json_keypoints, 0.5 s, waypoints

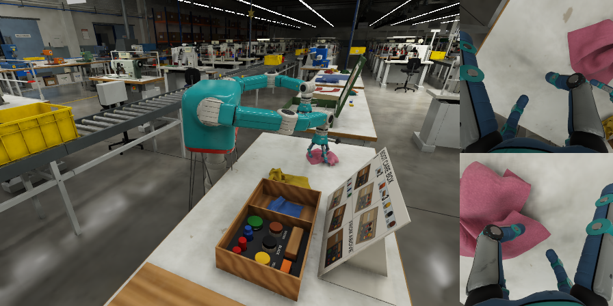R 561 -15 48, -1 1 -100, -97 -23 1, 48, tips 0 -30 123, 97 0 108, 0 31 123, -93 0 112. L 513 228 150, 1 0 -100, 94 -34 1, 40, tips 0 27 124, 96 0 109, 0 -27 123, -96 0 109. Base. Camera 220 -1206 616, -10 90 -43, 99 11 -1
{"right": {"points": [562.0, -16.3, 168.4, 593.5, -7.5, 48.0, 527.6, -23.2, 48.7], "thumb": [0.0, -30.4, 123.0], "index": [96.6, 0.0, 108.3], "middle": [0.0, 30.7, 123.3], "ring": [-92.8, 0.0, 111.6]}, "left": {"points": [512.2, 228.1, 270.2, 541.2, 218.0, 150.3, 484.6, 238.2, 150.0], "thumb": [0.0, 26.9, 123.6], "index": [95.7, 0.0, 108.9], "middle": [0.0, -26.7, 123.1], "ring": [-96.2, 0.0, 108.6]}, "base": [0.0, 0.0, 0.000]}

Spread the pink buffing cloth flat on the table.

{"right": {"points": [564.7, -14.1, 132.8, 597.2, -5.0, 12.7, 531.3, -20.7, 12.8], "thumb": [0.0, -30.5, 123.0], "index": [96.5, 0.0, 108.4], "middle": [0.0, 30.8, 123.2], "ring": [-95.9, 0.0, 108.5]}, "left": {"points": [512.2, 228.2, 270.1, 541.3, 218.0, 150.3, 484.5, 238.3, 149.9], "thumb": [0.0, 27.0, 123.6], "index": [96.6, 0.0, 108.4], "middle": [0.0, -26.8, 123.1], "ring": [-95.9, 0.0, 108.7]}}
